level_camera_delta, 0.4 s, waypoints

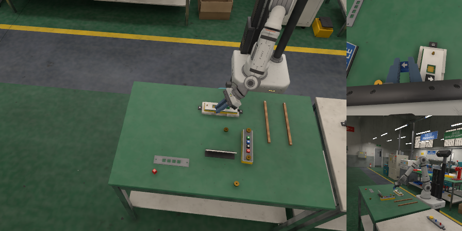R 241 1115 778, -66 73 -19, -17 10 98, 15. Base. Camera 1206, 0 83 55, 100 0 0

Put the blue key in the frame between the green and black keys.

R534507540506530510497 B500500500
